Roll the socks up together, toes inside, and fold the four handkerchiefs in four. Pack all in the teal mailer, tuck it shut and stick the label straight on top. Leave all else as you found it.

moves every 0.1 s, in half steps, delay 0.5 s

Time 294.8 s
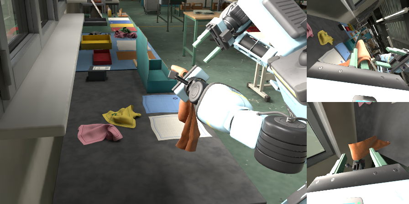C523 R545574529430564469559577526070e591571615 L525586511473503596559421519005e568581387

L500500500516498444500e503486505
L498500499516498444500
L500498500516498444500e503488503
L500502500515498442500
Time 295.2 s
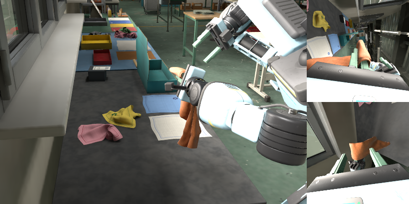C523 R545574529430564469559577526070e591571615 L525586512473503596520402509005e569577388

L500498500514498444500e501494504
L500498500516498444500
L500500500516498444500e501492502
L500502500515498442500
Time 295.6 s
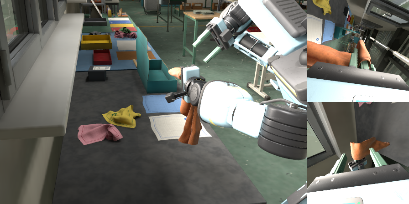C523 R545574529430564469559577526070e591570615 L525586511473503596478402497005e569575388

L500500500514498444500
L500500500516498444500e502494499
L500498500516498444500
L500498500516498444500
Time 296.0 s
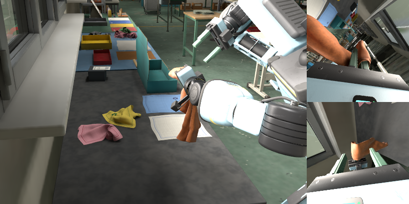C523 R545574529430564469559577526070e591570615 L525586512473503596444418487005e569574388

L498502499515498442500e499498502
L500502500515498442500
L502498501516498444500e501492504
L500502500516498444500
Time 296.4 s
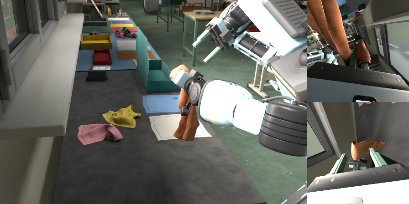C523 R545574529430564469559577526070e591571615 L525587511473503596413455477005e570573389

L500498500516498444500
L498498499515498442500e500500500
L500500500515498442500
L500500500514498444500e502494501
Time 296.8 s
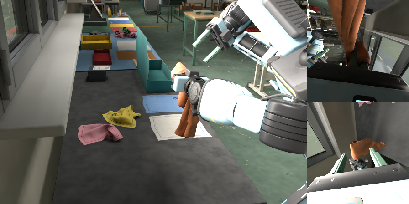C523 R545574529430564469559577526070e591570615 L525586512473503596404493474005e570572389

L501502498516498444500
L500500500516498444500
L500500500517498442500e502492501
L500500500514498444500
